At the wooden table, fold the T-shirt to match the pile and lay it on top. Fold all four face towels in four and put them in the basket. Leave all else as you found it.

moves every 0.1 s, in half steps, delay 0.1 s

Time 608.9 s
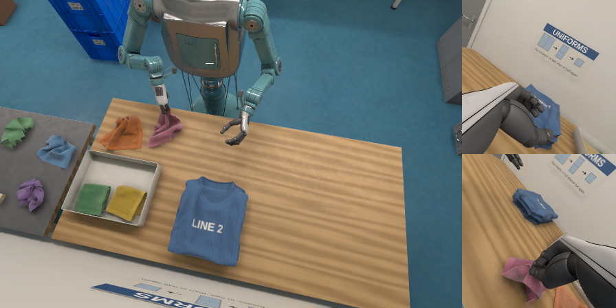C568 R420767419500600496511496401000t514551620i522548623m504557625e367752489 L495747370414525456454500589036t515478625i521428626m504427625e553759476

R501486494498502498500
hold
R500498500
Rm500491496
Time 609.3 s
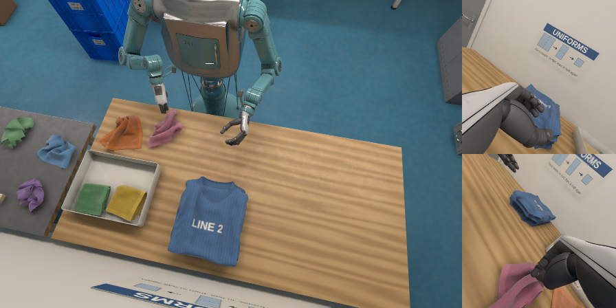C568 R420765417501600495510495401000t509551619i518547622m504557625e368752486 L495747370414525456454500589036t515478625i521428626m504427625e553759476

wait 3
Rt509514493
Rt507507497i503495498m501493497
R499504504500502500500t507505497i503496499m501494497
R498508509498504500500t505497501i503501501m500497499
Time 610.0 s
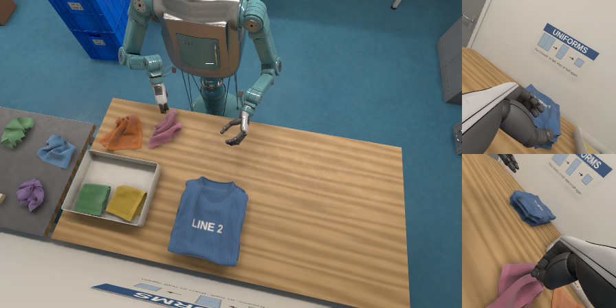C568 R421765418501600495510495401000t509551619i519547622m503557626e368752486 L495747370414525456454500589036t515478625i521428626m504427625e553759476

R499516515498508500500t503485503i502511503m500502500
R498524521498512500500t502485504i502511504m500501501
R496528523496514501500t502482503i501514503m500506500
R496528523496514501500t501491502i500507501m500503500
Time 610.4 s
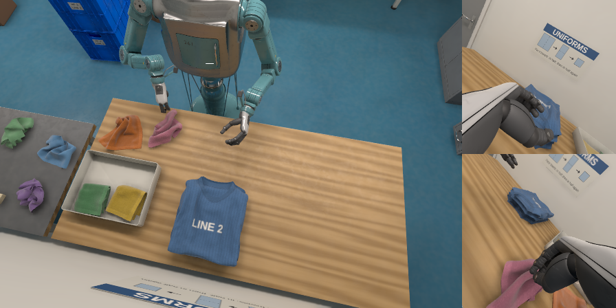C568 R420768420501600494504494400000t513542621i523554625m504558626e369753491 L495747370414525456454500589036t515478625i521428626m504427625e553759476

R498528521496514501500t501492501i499507500m500506500
R498530519496516501500t501497501i499503500m500502500
R497532517496516501500t501494501i499506500m500506500
R499530515496514501500t501497500i499503499m500502499
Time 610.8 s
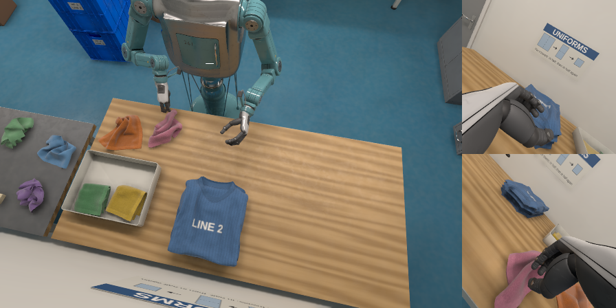C568 R419774425499600491494491401018t514531624i522563626m504563626e370755499 L495747370414525456454500589036t515478625i521428626m504427625e553759476

R500530510496514501500t501495500i500505499m500505499
R500532508496514501500t501494500i499505499m501505499
R500534508496510501500
R500534508m500503500
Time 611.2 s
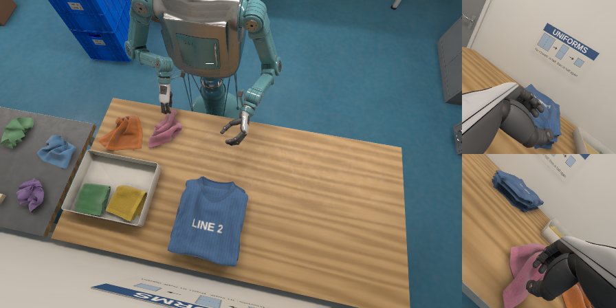C568 R419781427498599488483488402027t515526624i522568625m504568625e373757505 L495747370414525456454500589036t515478625i521428626m504427625e553759476

R501532504500502500500
R500528502
R500522502
R498516502
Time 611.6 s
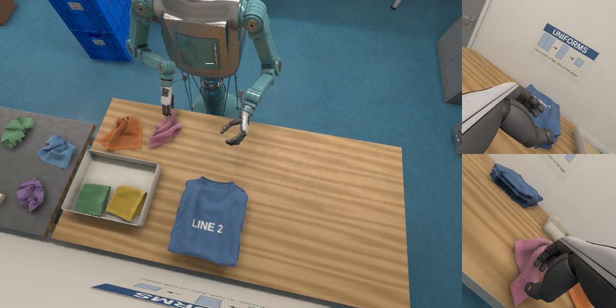C568 R419787428497599487481487403033t515523624i521571625m504571625e373757509 L495747370414525456454500589036t515478625i521428626m504427625e553759476

R500510500
hold
hold
hold
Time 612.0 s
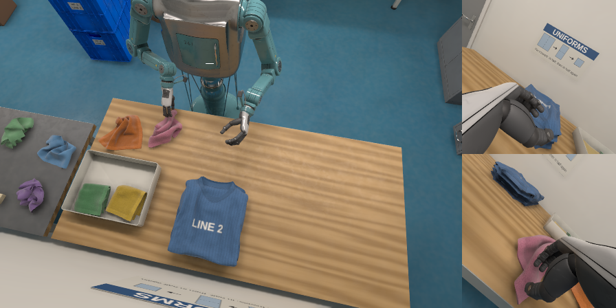C568 R419790428497599487481487403033t515522624i521571625m504571625e373757510 L495747370414525456454500589036t515478625i521428626m504427625e553759476

hold
R500504500
R500506500
R500510500
R500512500
R500512500e494496499
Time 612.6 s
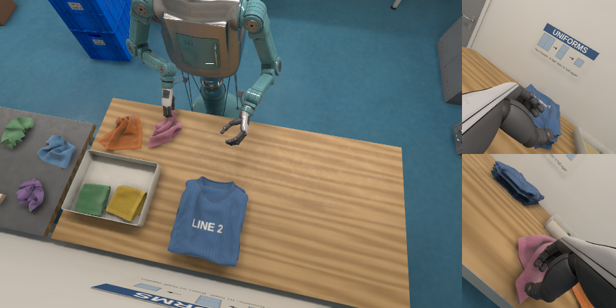C568 R419791428497599487481487403033t515522624i521571625m504571625e373757510 L495747370414525456454500589036t515478625i521428626m504427625e553759476

R500510500e492496500
R498510500e496498501
R500512502
R500512500
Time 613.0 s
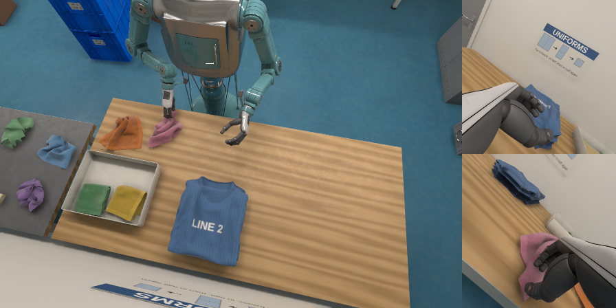C568 R419793428497599487481487403033t515522624i521571625m504571625e373757510 L495747370414525456454500589036t515478625i521428626m504427625e553759477

R500512500
R500512500
R500512500
R500500500
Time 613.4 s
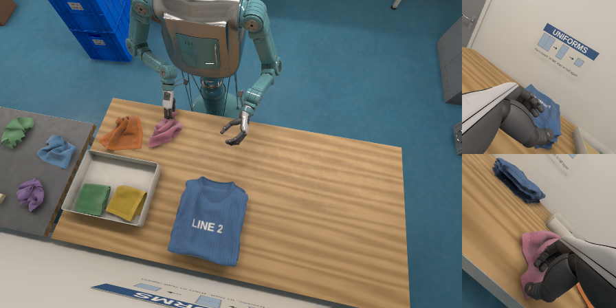C568 R419796428497599487481487403033t515522624i521571625m504571625e373757511 L495747370414525456454500589036t515478625i521428626m504427625e553759476

Rt500500501i501501501m501501501
hold
hold
hold
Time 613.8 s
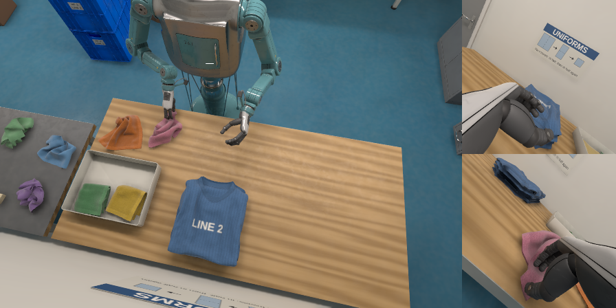C568 R419795428497599487481487403034t515523625i521571626m505572626e373757510 L495747370414525456454500589036t515478625i521428626m504427625e553759476

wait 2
Rm499500500
R500504500i500501500
R500506500
hold
Ri499500499
R500506500t500501499i499498499m500499499
Rt500502500m500497500
Rt501506499i500497500m500498500
Rt501513498i500493499m500496499
Rt502520495i500488498m501494498
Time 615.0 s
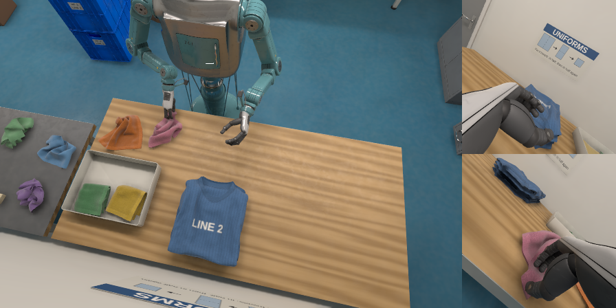C568 R419796428497599487481487403029t515526624i521570625m504570625e373757510 L495747370414525456454500589036t515478625i521428626m504427625e553759476

Rt502526491i500482495m501491497
R500506502t502519493
Rt500507498i500492498m500496499
Rt500501500i499496499m500498500
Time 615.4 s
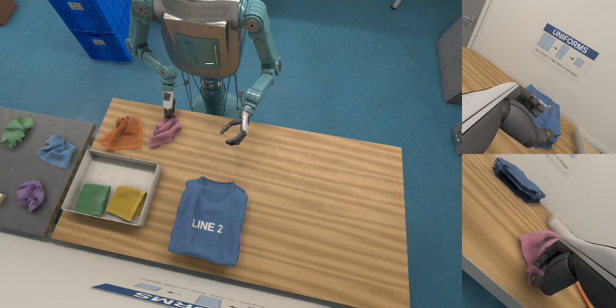C568 R419796428497599487481486403005t517542620i521561624m505564624e373757511 L495747370414525456454500589036t515478625i521428626m504427625e553759476

R500506502t499498501i500498500
Rt499496502i500499500m500499501
Rt499496502
Rt499491503i500504501m500502501
Rt500495502i500503501m500501501
Rt500502500i500499500m500499500
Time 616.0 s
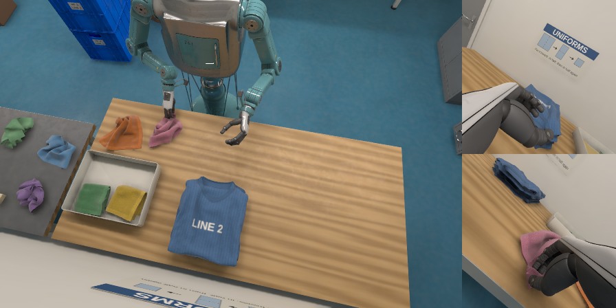C568 R419796428497599487481486403013t515535623i521562624m504564625e373757511 L495747370414525456454500589036t515478625i521428626m504427625e553759476

Rt501510497i500495499m500497499
Rt501511497i500494499m500496499
Rt502517494i499489497m500494498
Rt502519491i499487495m500492497
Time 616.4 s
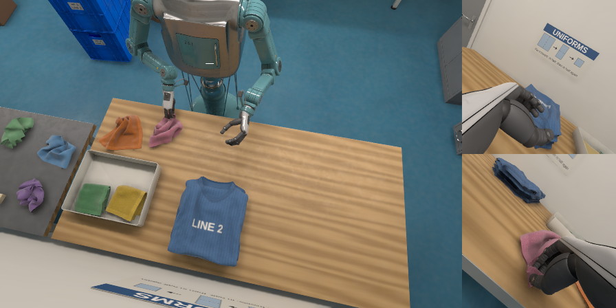C568 R419796428497599487481486403007t515539622i521561624m504563625e373757511 L495747370414525456454500589036t515478625i521428626m504427625e553759476

R500508502t503523489i499484493m500491496
Rt503523489i499483493m500490496
hold
R498506502
Rt504523489
R498508502502500500500i501482494
Ri501482493
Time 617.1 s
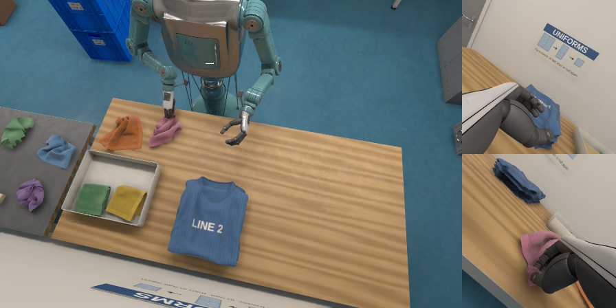C568 R419796428498599486481486403004t515542622i519560624m504562624e373757511 L495747370414525456454500589036t515478625i521428626m504427625e553759476

Rm501490496
R500508502t503524488m501490496
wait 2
R502496498
R504490497
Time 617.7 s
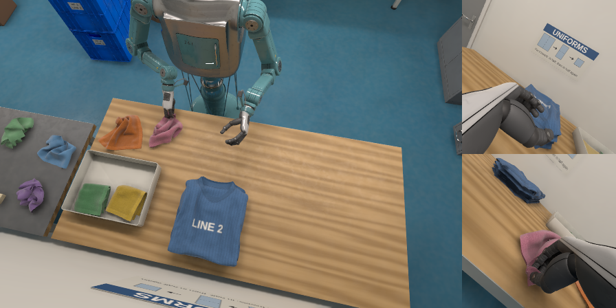C568 R419796428497599486481486403003t516542622i522559624m505561624e373757511 L495747370414525456454500589036t515478625i521428626m504427625e553759476

R505480493
R504468491i498482493
R502462489
R502462487
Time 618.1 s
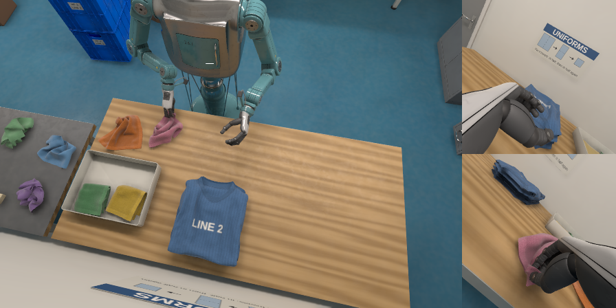C568 R420792427498599487481487403003t517542622i522559624m505560624e374758509 L495747370414525456454500589036t515478625i521428626m504427625e553759476

R504462487m500490496
R504462489
R504466491498498500500t502525487
R502470491
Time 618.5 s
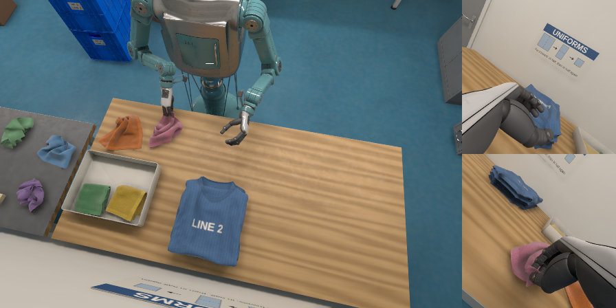C568 R420784424498599487481487403003t517541622i522559625m504560624e375758504 L495747370414525456454500589036t515478625i521428626m504427625e553759476

R501476494m500490496
R501484496
Ri498482492
Rt502526487
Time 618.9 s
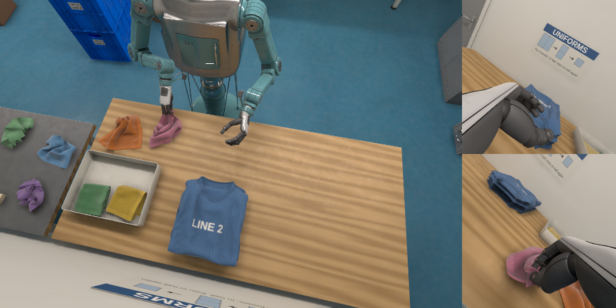C568 R421779423498599486482486403002t517541622i522558625m504559625e376759502 L495747370414525456454500589036t515478625i521428626m504427625e553759476

hold
Rt502526487
Re492496491
Ri496482492e470484471
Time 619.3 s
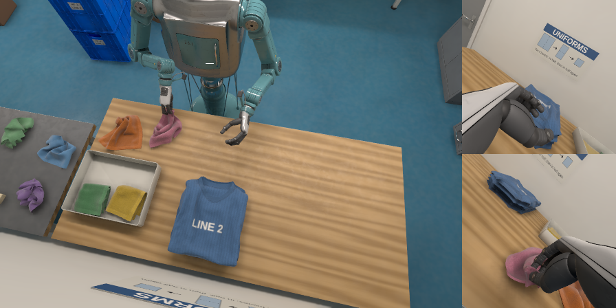C568 R421778423498599486482486403002t517541622i524558625m504559625e376759501 L495747370414525456454500589036t515478625i521428626m504427625e553759476

R502500500e450468453
Re444458444
Re448456443
R498500500e454454444
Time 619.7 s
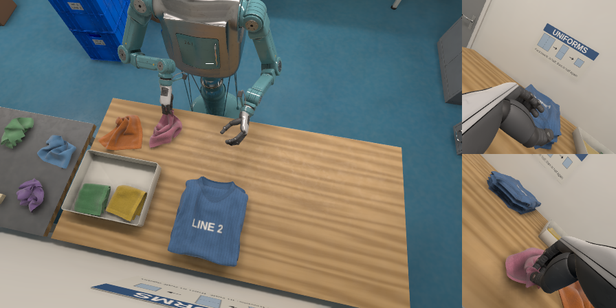C568 R421778423497599486482486403002t516542622i520559624m504558624e367753493 L495747370414525456454500589036t515478625i521428626m504427625e553759476

Rm501491496e461452445
Re467450445
Re473450444
Re477448445
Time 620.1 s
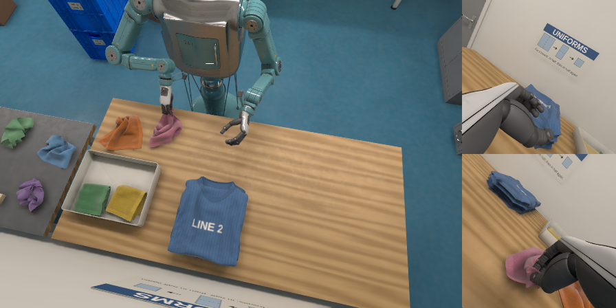C568 R421778423497599486482486403002t516542622i520559624m504558624e359743481 L495747370414525456454500589036t515478625i521428626m504427625e553759476

Re483446446
Re488446447
Re492444449
Re496444448
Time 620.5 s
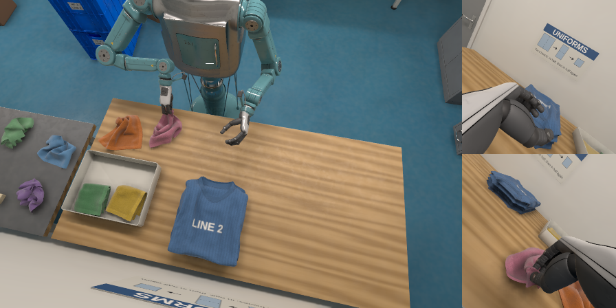C568 R421778423497599486482486403002t516542622i520559624m504558624e355732470 L495747370414525456454500589036t515478625i521428626m504427625e553759476

Re502442449
Re506440448
Re512438449
Re517438450
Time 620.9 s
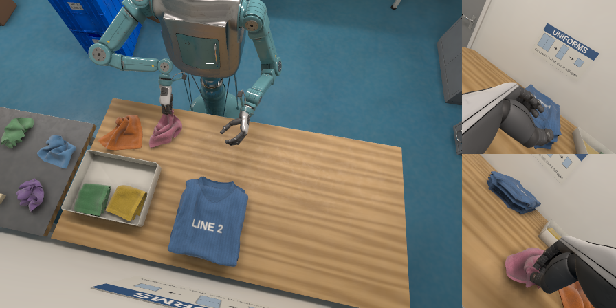C568 R421778423498599486482486403002t516542622i520559624m504558624e355720459 L495747370414525456454500589036t515478625i521428626m504427625e553759476

R499490496e515448462
R498476492498500500500e506464480
R499458486496500501500
R500442480495502503500
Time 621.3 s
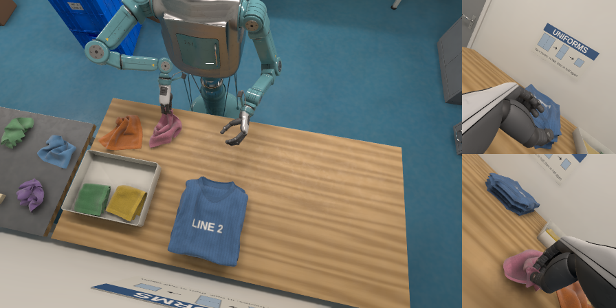C568 R420775422497599485482484403002t516542622i520559624m504558624e357709452 L495747370414525456454500589036t515478625i521428626m504427625e553759476

R501434475493502504500
R503432473492500502500e500464492
R503434473492500502500e504450487
R504434471492500502500e507450486
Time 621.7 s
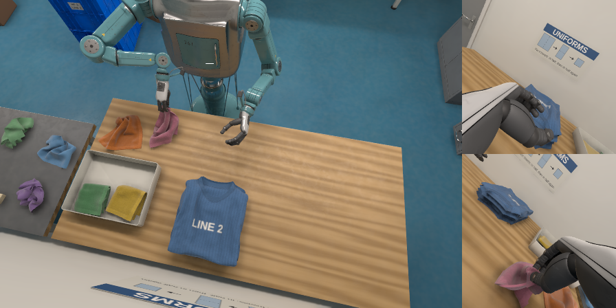C568 R421761416496598480481479404002t516542622i520559625m504558624e356702450 L495747370414525456454500589036t515478625i521428626m504427625e553759476

R506434470490500502500e508456488
R506436470490500502500e506460491
R508438470492502502500
R508438468492504502500
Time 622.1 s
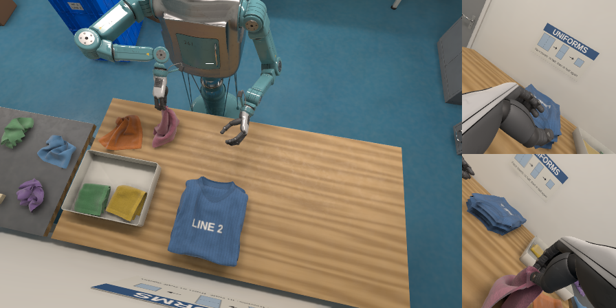C568 R422747410495596473481473406002t516542622i520559625m504558625e357692448 L495747370414525456454500589036t515478625i521428626m504427625e553759476

R509438466491508504500
R511438465491512504500e529466480
R513438465493514504500e534464477
R515438464492514502500e535468479
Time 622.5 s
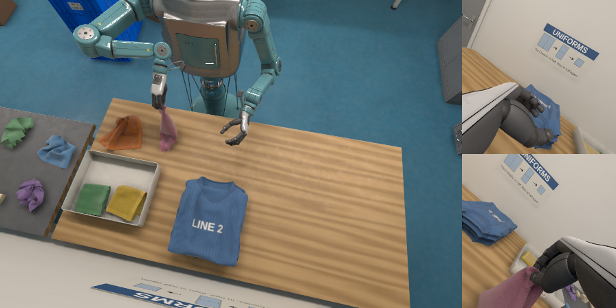C568 R424734402490594468476467409002t515542622i520559625m504559625e362686445 L495746370414525456454500589036t515478625i521428626m504427625e553759477

R519440464492514502500e537472479
R521440461491514504500i500481492e543462479
R523444463491514504500e552440484
R523446461491514504500e553428490 Le500496502
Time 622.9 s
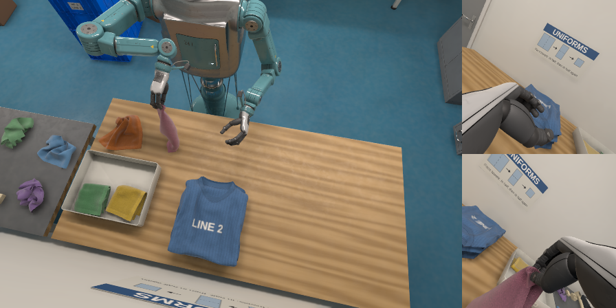C568 R428721394485592464467461414002t515542622i519559625m504559625e370679440 L495747370414525456454500589036t515478625i521428626m504427625e553760476

R522448459493516504500e560426494
R524452458494518501500e562438496
R526450458494522501500
R528454458495524503500
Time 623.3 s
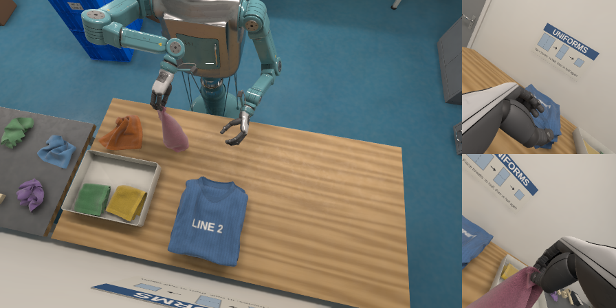C568 R433710385479590462457456421002t515542622i519559625m504559625e382664439 L495747370414525456454500589036t515478625i521428626m504427625e553759476

R530456455496524503500e575480489
R532460455496526503500e580478494
R532462457496524501500m501490495e576498491
R529468460496520501500e565516489
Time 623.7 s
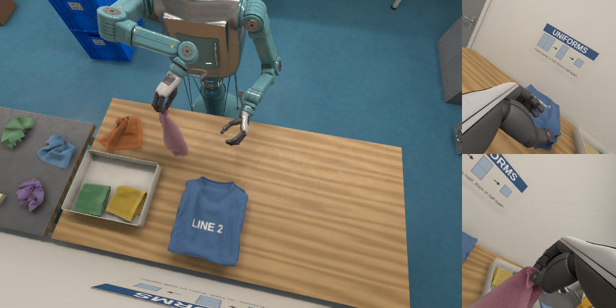C568 R439701376470589464444453431002t514542622i519559625m504559625e398659437 L495747370414525456454500589036t515478625i521428626m504427625e553759477

R522476467496516503500e553520491
R516484478496512503500e540510498
R510492488
R503496495498502500500
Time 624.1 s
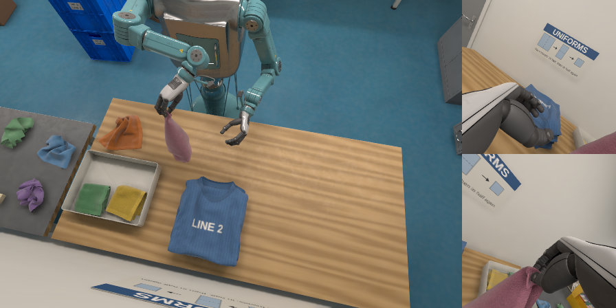C568 R443696370465588467438452438002t514542622i519559625m504559625e410662435 L495747370414525456454500589036t515478625i521428626m504427625e553759476

hold
hold
R500500500
hold
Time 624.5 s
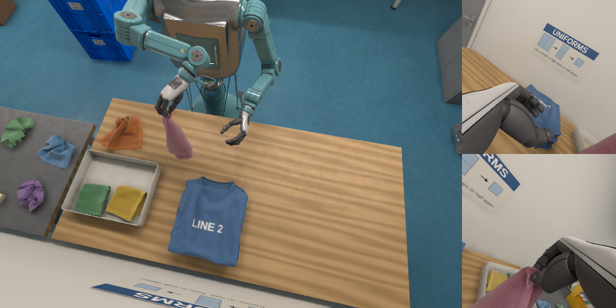C568 R443696370465588466437452439002t514542622i519558625m504559625e411662435 L495747370414525456454500589036t515478625i521428626m504427625e553759476

hold
hold
hold
hold
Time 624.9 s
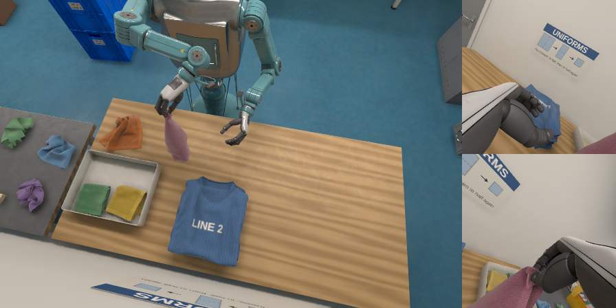C568 R443696370465588466437452439002t514542622i519559625m504559625e411662435 L495747370414525456454500589036t515478625i521428626m504427625e553759476

hold
hold
hold
hold
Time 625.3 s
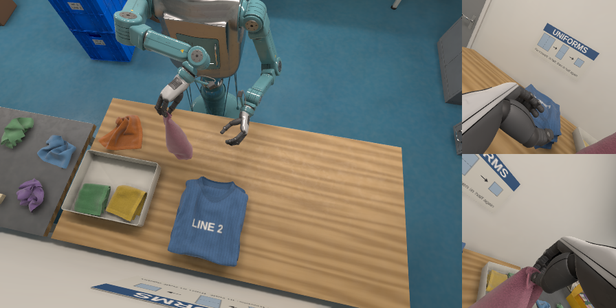C568 R443696370465588466437452439002t514542622i519558625m504559625e411662435 L495747370414525456454500589036t515478625i521428626m504427625e553759476

hold
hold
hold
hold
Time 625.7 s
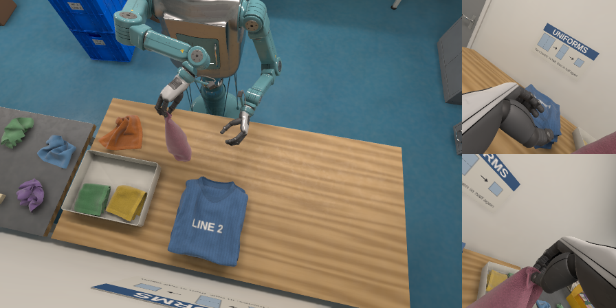C568 R443696370465588466437452439002t514542622i519559625m504559625e411662435 L495747370414525456454500589036t515478625i521428626m504427625e553759476

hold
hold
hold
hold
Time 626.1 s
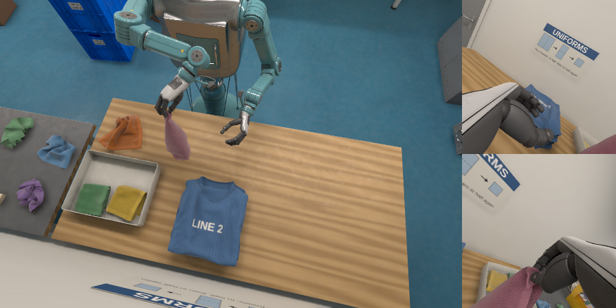C568 R443696370465588466437452439002t514542622i519559625m504559625e411662435 L495747370414525456454500589036t515478625i521428626m504427625e553759476

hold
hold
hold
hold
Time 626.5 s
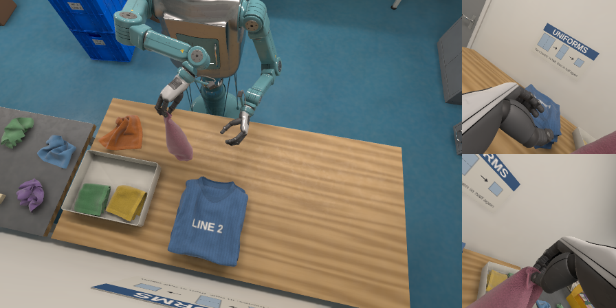C568 R443696370465588466437452439002t514542622i519558625m504559625e411662435 L495747370414525456454500589036t515478625i521428626m504427625e553759476

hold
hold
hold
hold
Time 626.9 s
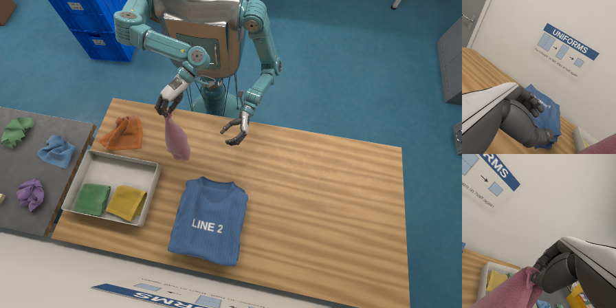C568 R443696370465588466437452439002t514542622i519559625m504559625e411662435 L495747370414525456454500589036t515478625i521428626m504427625e553759476

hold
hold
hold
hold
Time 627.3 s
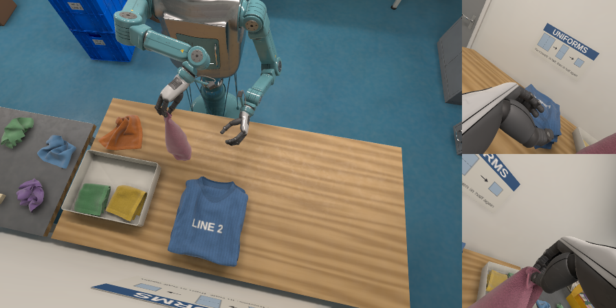C568 R443696370465588466437452439002t514542622i519558625m504559625e411662435 L495747370414525456454500589036t515478625i521428626m504427625e553759476

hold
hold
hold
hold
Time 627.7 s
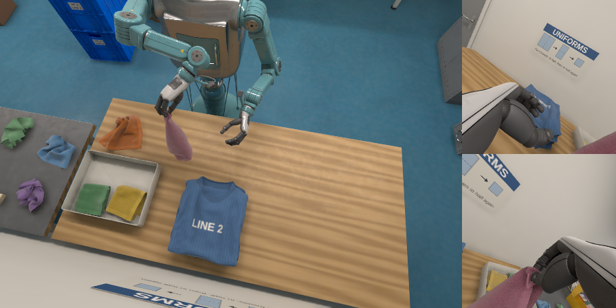C568 R443696370465588466437452439002t514542622i519558625m504559625e411662435 L495747370414525456454500589036t515478625i521428626m504427625e553759476

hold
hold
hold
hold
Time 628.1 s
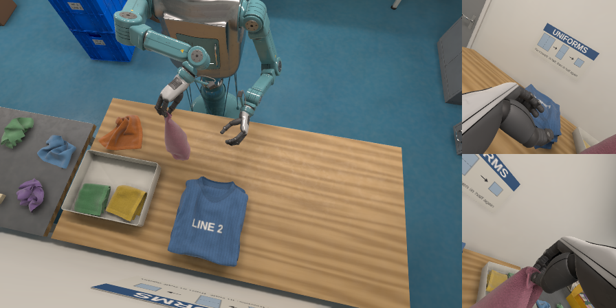C568 R443696370465588466437452439002t514542622i519559625m504559625e411662435 L495747370414525456454500589036t515478625i521428626m504427625e553759476

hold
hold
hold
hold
